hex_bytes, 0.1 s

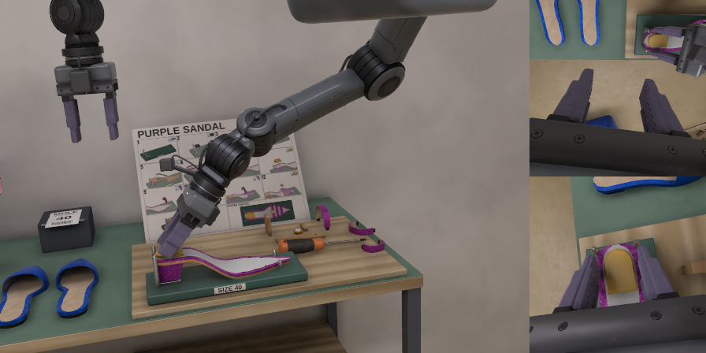R -216 399 1045, -63 77 -14, -21 0 98, 46. L -316 169 1023, 0 100 1, 100 0 4, 56. Base. Camera 504, -2 25 97, 100 7 0

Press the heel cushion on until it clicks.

8098007CC8008008007BC80080080080080080067B800800800
